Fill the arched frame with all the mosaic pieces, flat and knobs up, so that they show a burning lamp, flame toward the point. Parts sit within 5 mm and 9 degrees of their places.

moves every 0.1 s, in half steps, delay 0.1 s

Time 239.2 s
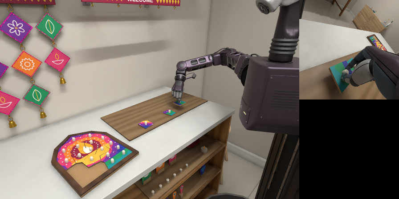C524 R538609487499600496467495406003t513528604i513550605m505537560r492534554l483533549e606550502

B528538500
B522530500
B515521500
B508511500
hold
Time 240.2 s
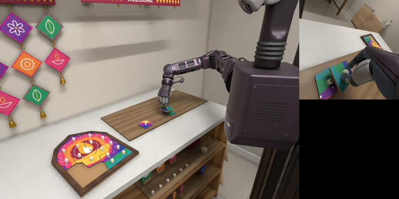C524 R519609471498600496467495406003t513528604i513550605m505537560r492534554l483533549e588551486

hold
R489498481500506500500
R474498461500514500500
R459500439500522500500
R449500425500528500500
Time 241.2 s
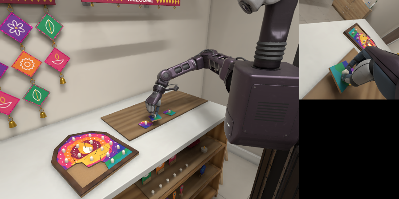C524 R501609445497600497437496423003t513528604i513550605m505537560r492534554l483533549e574548486

R428498393498540502500e397492475
R428498391498540502500e387508462
R426498394500540502500
R426498394500540502500
R426500394501540504500
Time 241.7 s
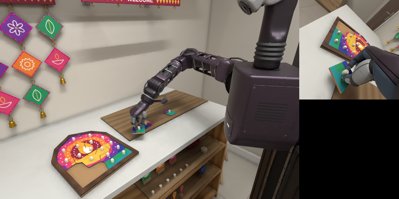C524 R482609417496600497414495449003t513528604i513550605m505537560r492534554l483533549e546546478

R426498394501540504500
R426498396501540504500e396520398
R426498396500542502500e405510389
R428498395500542502500e415500377
R428498395500540502500e428506367
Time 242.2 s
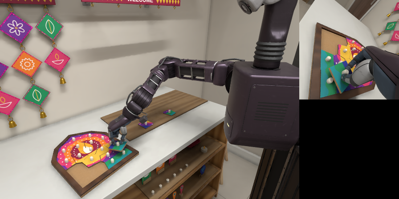C524 R463609390494600499402494482003t513528604i513550605m505537560r492534554l483533549e518552454

R428498395503538504500e441512359
R438506410502534502500e459516369
R451512426500530502500e475528386
R466514448500522502500
R479512469502514502500
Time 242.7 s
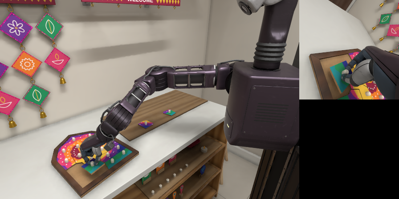C524 R446610365494600501401494514003t513528604i513550605m505537560r492534554l483533549e505555421

R490506485
R497502494500502502500
hold
hold
hold
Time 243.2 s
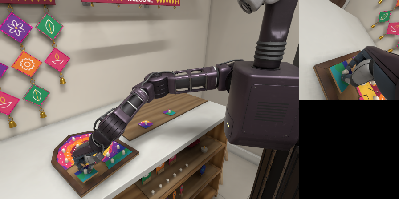C524 R443612361493600502402493520003t513528604i513550605m505537560r492534554l483533549e504558413

hold
R502498500
R502498502
hold
R502498500
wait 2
R498504500
R494512503502500502500e502516498
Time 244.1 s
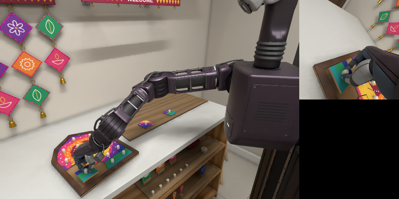C524 R443612361493600502402493520003t513528604i513550605m505537560r492534554l483533549e504558414

R496516503e501526496
R500516500e504524499
R502516500
R502514498
R501510496
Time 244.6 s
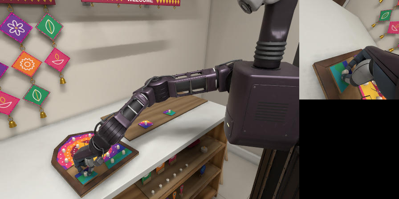C524 R442617362493600503402492520003t513528604i513550605m505537560r492534554l483533549e505563413

R501504494
R501502494
R501500494
R501500496
R501500496t500502500
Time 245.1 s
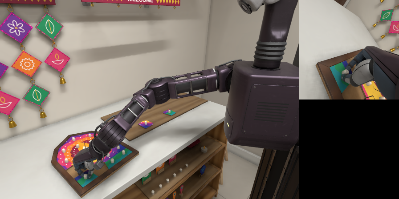C524 R442618361493600503402492520003t513528604i513550605m505537560r492534554l483533549e505564412

R502500498t500501500i500499500
Rt500499500i500501500
Rt500497500i500503500
Rt500495500i499505500
Rt500496500
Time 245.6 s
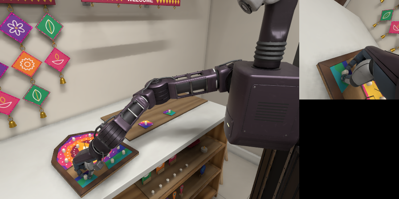C524 R442618361493600503402492520006t513526604i513552605m505537560r492534554l483533549e505564411

Ri500504500m500500501r500500501l500500501
Rm500500502
hold
Rr500500501
Rt500497500i500502500
R502488500
R502476500t500498500
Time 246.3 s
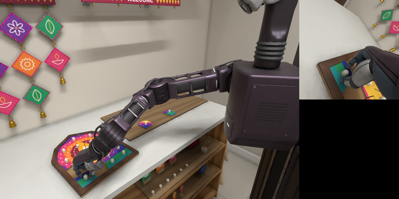C524 R442618361493600503402492520013t513521604i513557606m505537562r492534555l482533550e505564411

R504464501497500496500
R508460503497500494500
R524462511497500496500
R537468517e500470538
R528482514e500474528
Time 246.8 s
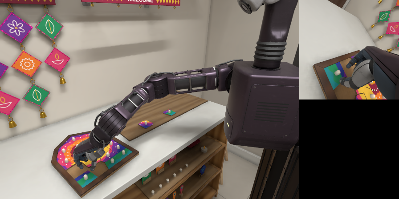C524 R445609362495600501402495520015t513520604i513558606m505537562r492534555l482533550e505560415

hold
hold
hold
R502498500
hold
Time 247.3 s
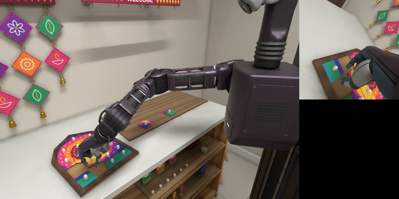C524 R448608363495600501402495520015t513520604i513558606m505537562r492534555l482533550e505556419

R507498509500498500500
R518498526e502480530
R530498550500496500500e508462555
R543500575500494500500e518464582
R554500595500492498500
